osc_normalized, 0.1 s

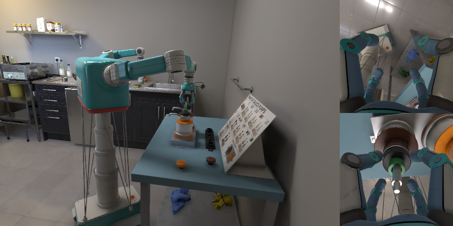R 443 -340 206, 0 0 -100, -100 1 0, 56, tips 0 -35 123, 35 0 123, 0 35 123, -34 0 123. L 436 385 282, 0 0 -100, 88 48 0, 70, tips 0 42 123, 41 0 123, 0 -41 123, -42 0 123. Base. Camera -279 -1303 500, 50 81 -29, 86 -52 4

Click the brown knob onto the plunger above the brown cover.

[-0.009, -0.024, 0.131, 0.000, 0.000, 0.000, 0.03, 0.000, 0.000, 0.000, 0.000, 0.000, 0.000, 0.000, 0.000, 0.000, 0.000, 0.000, 0.000, 0.000, 0.000, 0.000, 0.000, 0.000, 0.000, -0.11, 0.000, 0.000, 0.000, 0.000, 0.000, 0.000, 0.000, 0.000, 0.000, 0.000, 0.000, 0.000, 0.000, 0.000, 0.000]
